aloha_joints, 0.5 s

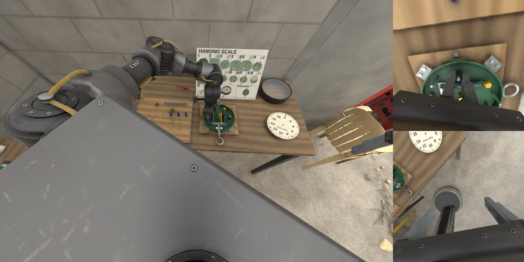R joints -32 146 36 127 -53 28 170, 422 -301 408, 0 0 -100, 0 -100 0, 110. L joints 72 27 -104 81 -66 -12 65, 523 232 37, 0 0 -100, 98 19 0, 15. Torso joints 896. Base. Head 34 63. Camera 103 36 723, 37 26 -89, 56 -83 0
[1.265, 0.472, -1.812, 1.419, -1.154, -0.214, 1.129, 0.13, -0.554, 2.540, 0.634, 2.223, -0.917, 0.492, 2.967, 1.00, 0.896, 0.000, 0.000, 0.000, 0.599, 1.101]

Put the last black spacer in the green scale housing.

[1.251, 0.466, -1.816, 1.402, -1.139, -0.221, 1.117, 0.22, -0.554, 2.540, 0.633, 2.223, -0.917, 0.492, 2.966, 1.00, 0.896, 0.000, 0.000, 0.000, 0.598, 1.100]
